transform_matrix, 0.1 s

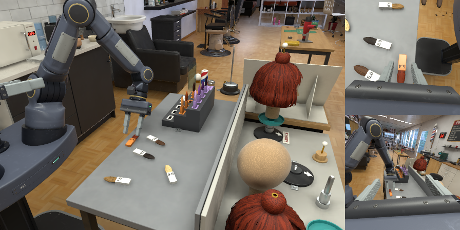R 342 -88 358, 30 95 -7, 93 -27 24, 110. L 385 251 43, 3 -57 -82, -100 -5 0, 42. Base. Camera 836 -460 559, -32 82 -48, 93 36 -2
right matrix: -0.211 0.932 0.295 0.342 0.137 -0.271 0.953 -0.088 0.968 0.242 -0.070 0.358; gripper: 0.110
left matrix: 0.041 -0.999 0.026 0.385 -0.819 -0.049 -0.572 0.251 0.572 0.002 -0.820 0.043; gripper: 0.042
base: 0.000 0.000 0.000

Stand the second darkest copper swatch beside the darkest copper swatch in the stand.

right matrix: -0.212 0.932 0.295 0.342 0.137 -0.271 0.953 -0.088 0.968 0.242 -0.070 0.358
left matrix: 0.042 -0.999 0.027 0.385 -0.818 -0.050 -0.573 0.250 0.573 0.002 -0.819 0.030
